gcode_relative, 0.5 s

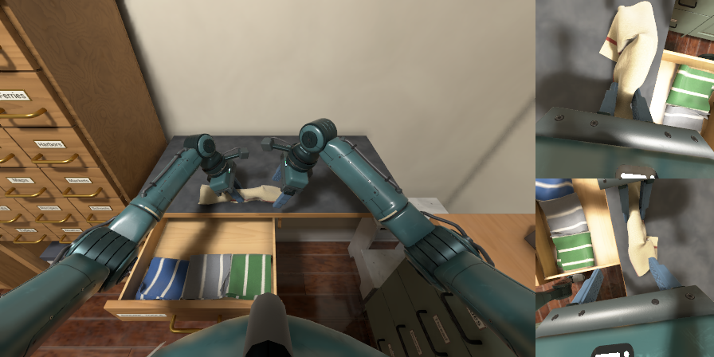R 537 -26 953, 15 37 -92, 99 1 16, 80. L 587 88 882, 7 -40 -91, -100 0 -8, 24. Base. Head 0 42. Camera 113 0 1379, 74 0 -67, 0 -100 0

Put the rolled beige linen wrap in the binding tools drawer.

T1 G91 G1 X11.7 Y4.8 Z-0.5 A0.5 B1.6 C0.0 S86.3
T2 G91 G1 X2.2 Y0.0 Z1.7 A0.9 B0.6 C0.0 S77.5
